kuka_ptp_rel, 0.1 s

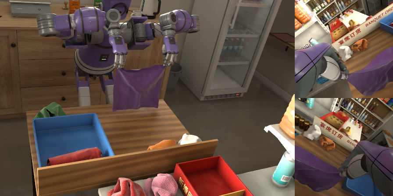R joints 150 38 -84 118 83 -91 82, 475 -58 293, 1 5 -100, 100 0 1, 0, tips 13 42 125, 20 51 126, 4 51 126, -12 47 122. L joints 162 59 -98 122 89 -82 64, 475 178 292, 0 -5 -100, -100 0 0, 0, tips 12 -41 125, 19 -48 125, 4 -47 125, -12 -47 122. Torso joints 338. Base. Camera 1686 -533 927, -75 40 -52, 38 91 16

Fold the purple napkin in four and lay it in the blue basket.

R: PTP_REL {A1 -0.12, A2 0.29, A3 -0.06, A4 0.22, A5 -0.16, A6 0.11, A7 -0.07}
L: PTP_REL {A1 -1.10, A2 0.09, A3 1.04, A4 0.02, A5 -0.46, A6 -0.37, A7 -0.02}
